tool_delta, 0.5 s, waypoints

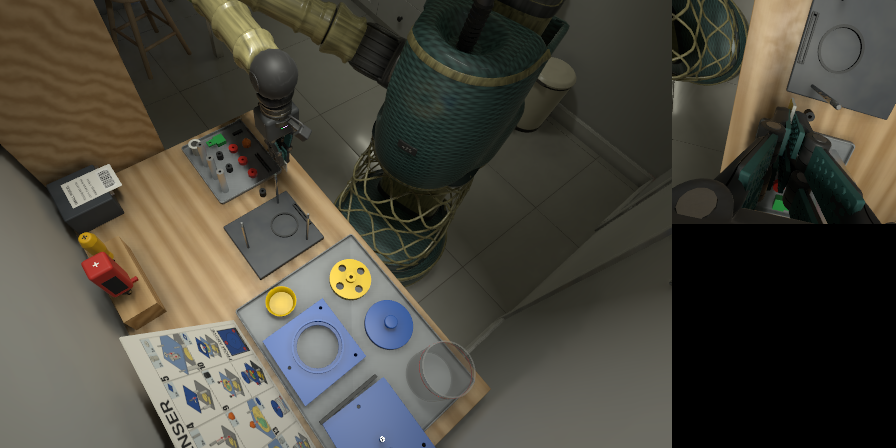R -70 726 568, 0 100 1, -79 0 -61, 2. Camera 879, 8 88 47, 100 -9 0

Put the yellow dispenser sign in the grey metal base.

R597504520500500499498
